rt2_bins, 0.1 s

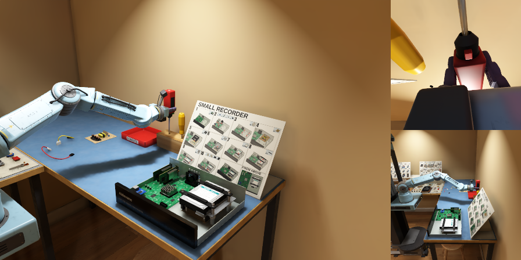R 919 37 202, 100 0 -6, 0 100 0, 41. Base. Camera -118 -935 656, 72 58 -37, 63 -78 2

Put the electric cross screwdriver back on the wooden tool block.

0 128 128 123 128 128 128 142 128 128 128
